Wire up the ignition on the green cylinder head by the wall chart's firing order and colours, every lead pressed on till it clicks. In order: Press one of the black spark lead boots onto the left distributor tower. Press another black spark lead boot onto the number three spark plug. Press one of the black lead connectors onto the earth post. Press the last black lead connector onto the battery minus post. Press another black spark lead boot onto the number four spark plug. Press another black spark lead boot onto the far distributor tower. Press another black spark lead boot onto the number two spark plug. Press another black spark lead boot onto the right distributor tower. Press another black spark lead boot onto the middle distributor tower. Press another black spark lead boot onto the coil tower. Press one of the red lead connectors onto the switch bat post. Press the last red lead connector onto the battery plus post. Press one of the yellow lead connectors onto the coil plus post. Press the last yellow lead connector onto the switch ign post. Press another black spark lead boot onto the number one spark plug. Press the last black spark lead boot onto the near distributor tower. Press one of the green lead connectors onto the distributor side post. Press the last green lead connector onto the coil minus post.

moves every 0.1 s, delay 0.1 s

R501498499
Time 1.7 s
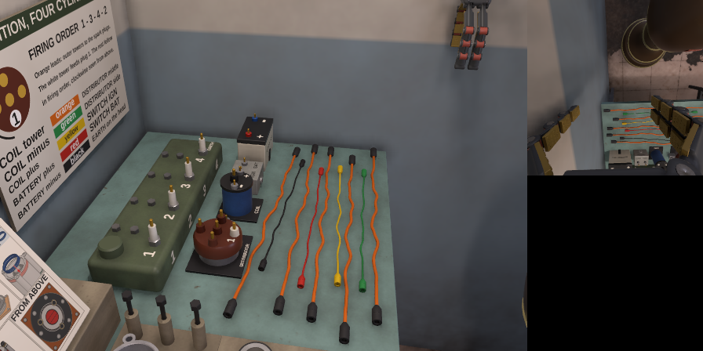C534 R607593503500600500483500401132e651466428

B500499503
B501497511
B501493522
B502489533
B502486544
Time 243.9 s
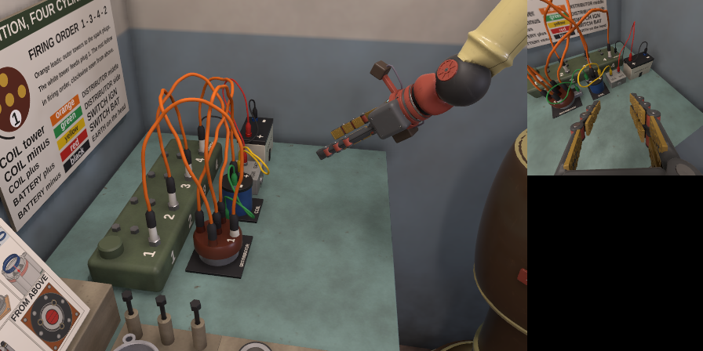C534 R535619456440568543559500581061e642492428

R504497508499500498500
R503498505
hold
hold
hold
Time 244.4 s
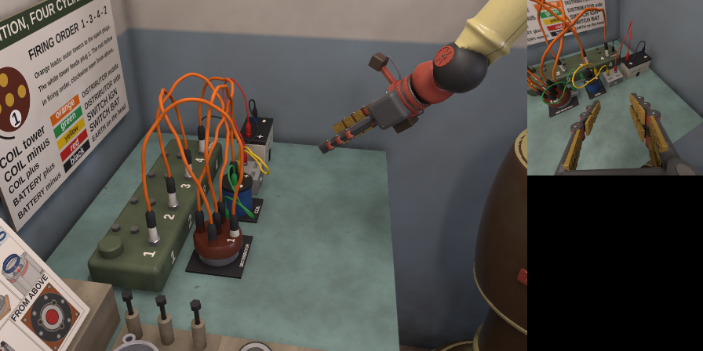C534 R536619459442570542558500581061e643490429

hold
hold
hold
hold
hold
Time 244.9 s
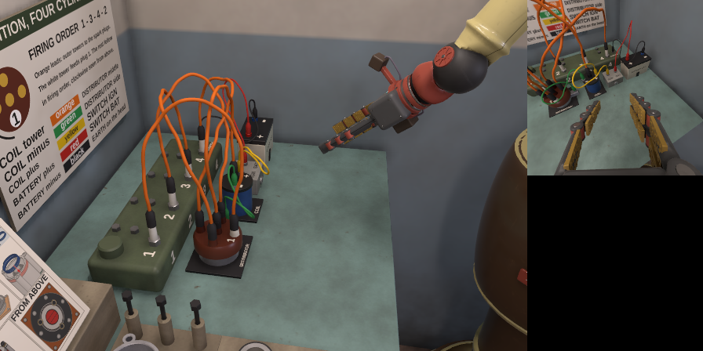C534 R536619459442570542558500581061e643490429

hold
hold
hold
hold
hold
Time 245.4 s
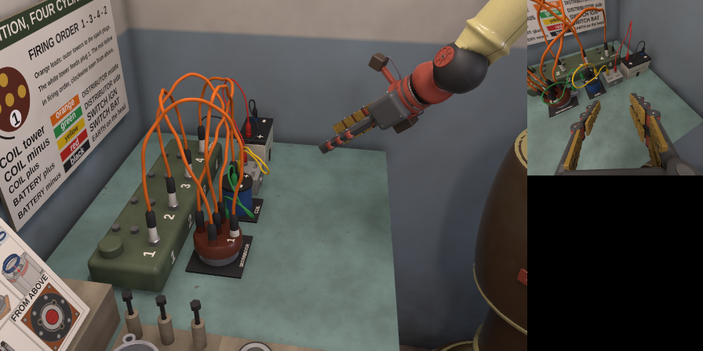C534 R536619459442570542558500581061e643490429

done
